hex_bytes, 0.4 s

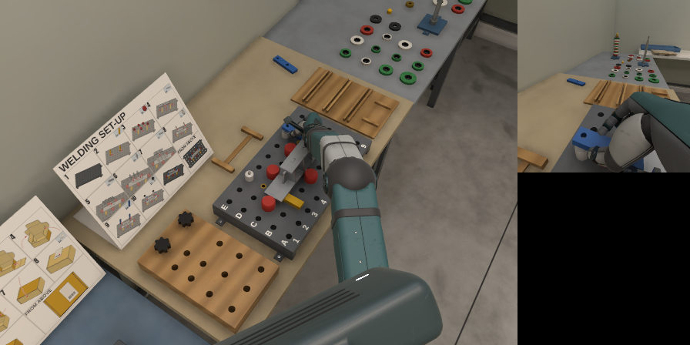R 113 1133 1009, -50 78 37, 60 1 80, 11, tips 15 28 124, 16 63 124, 7 45 63. Base. Camera 2050, 0 80 60, 100 0 0

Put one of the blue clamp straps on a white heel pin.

7E17FF8528287C77FCFFF800800800800800800800800800800800800
